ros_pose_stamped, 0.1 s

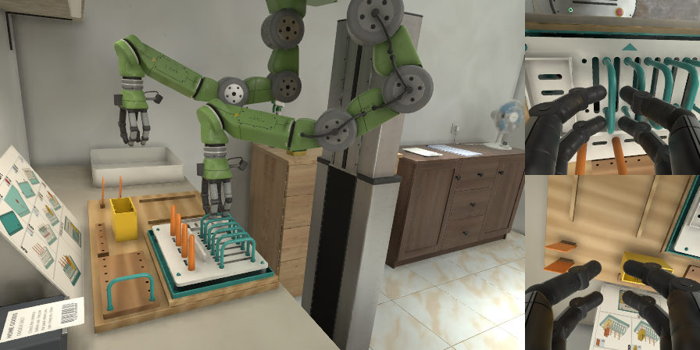R 520 -281 1052, 0 0 -100, -26 97 0, 21, tips 19 -18 147, 18 19 146, -18 18 147, -18 -19 146. L 353 1 906, 0 14 -99, 1 99 14, 12, tips 18 14 147, 18 -14 146, -18 -14 146, -18 14 147. Base. Camera 653 816 1274, -45 -85 -28, -89 45 7
right_pose: {position: {x: 0.5196, y: -0.2811, z: 1.0516}, orientation: {x: -0.130, y: 0.992, z: 0.000, w: 0.001}}
right_gripper: {position: 0.0211}
right_thumb: {thumb_x: 0.0187, thumb_y: -0.0183, thumb_z: 0.1467}
right_index: {index_x: 0.0184, index_y: 0.0188, index_z: 0.1464}
right_middle: {middle_x: -0.0184, middle_y: 0.0180, middle_z: 0.1467}
right_ring: {ring_x: -0.0184, ring_y: -0.0185, ring_z: 0.1465}
left_pose: {position: {x: 0.3530, y: 0.0014, z: 0.9061}, orientation: {x: -0.003, y: -0.998, z: -0.070, w: 0.002}}
left_gripper: {position: 0.0123}
left_thumb: {thumb_x: 0.0181, thumb_y: 0.0143, thumb_z: 0.1466}
left_index: {index_x: 0.0184, index_y: -0.0140, index_z: 0.1461}
left_middle: {middle_x: -0.0184, middle_y: -0.0139, middle_z: 0.1459}
left_ring: {ring_x: -0.0184, ring_y: 0.0141, ring_z: 0.1468}
base: {forward: 0.0000, left: 0.0000, turn_left: 0.000}

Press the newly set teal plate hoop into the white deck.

right_pose: {position: {x: 0.5198, y: -0.2811, z: 1.0515}, orientation: {x: -0.130, y: 0.992, z: 0.000, w: 0.001}}
right_index: {index_x: 0.0184, index_y: 0.0182, index_z: 0.1461}
right_middle: {middle_x: -0.0184, middle_y: 0.0175, middle_z: 0.1459}
right_ring: {ring_x: -0.0184, ring_y: -0.0186, ring_z: 0.1464}
left_pose: {position: {x: 0.3532, y: 0.0014, z: 0.9065}, orientation: {x: -0.003, y: -0.998, z: -0.070, w: 0.002}}
left_gripper: {position: 0.0141}
left_thumb: {thumb_x: 0.0181, thumb_y: 0.0144, thumb_z: 0.1466}
left_index: {index_x: 0.0184, index_y: -0.0145, index_z: 0.1460}
left_middle: {middle_x: -0.0184, middle_y: -0.0145, middle_z: 0.1458}
left_ring: {ring_x: -0.0184, ring_y: 0.0155, ring_z: 0.1468}
